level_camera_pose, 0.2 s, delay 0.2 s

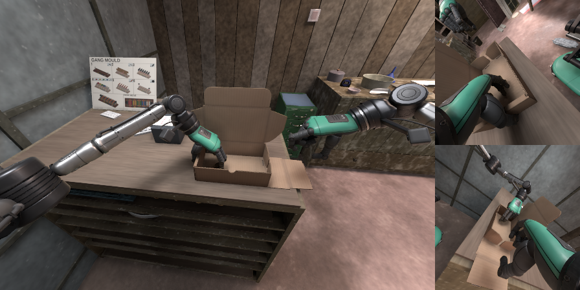R 230 302 330, -27 96 5, -94 -28 20, 29, tips 16 15 109, 16 74 108, 6 43 74, -10 40 66, -22 40 60. L -39 390 380, -9 100 2, -99 -9 14, 60, tips 15 -11 124, 24 -93 125, 7 -79 125, -10 -41 60, -21 -40 55. Base. Head 6 32. Camera 423, -1 63 78, 100 1 0
R557575332473596505406472520029t500500500i500500500m500500500r500500500l500500500 L490597345491600502401491514060t500500500i500500500m500500500r500500500l500500500 B500500500 E500500

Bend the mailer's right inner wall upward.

R561581334476597505405475521021t500505497i500495500m500501500r500501500 L490602345486599502402486514047t500497500i500503500m500496500l500499499
